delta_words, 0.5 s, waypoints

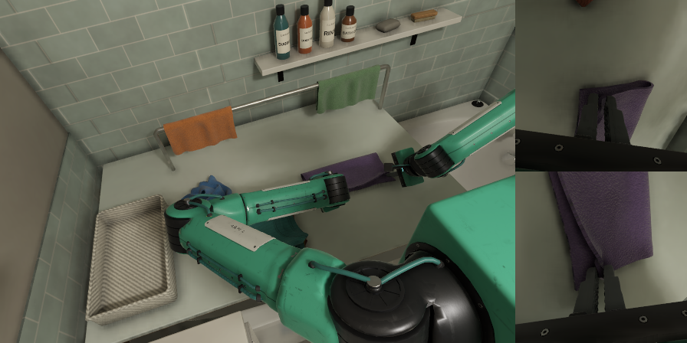R 347 797 663, -23 80 55, -19 -59 78, 8. L 96 793 591, -11 81 57, -27 -58 77, 9. Base. Camera 820, -10 74 67, 99 13 0

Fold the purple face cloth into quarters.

R left 2 up 6 away 8 tipaway 0 open 21 L left 2 up 5 away 7 tipaway 0 open 20 B500500500
